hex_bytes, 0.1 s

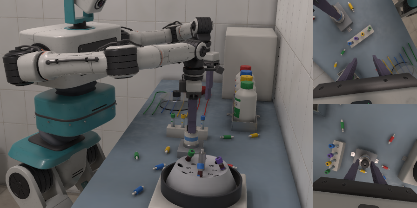R 121 495 1291, 0 100 0, -4 0 -100, 44. L 168 447 1510, 0 100 0, -78 0 62, 62. Base. Camera 589, 0 31 95, 100 -1 0

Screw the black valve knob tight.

800800800800800800F7B800800800800800800843800800800
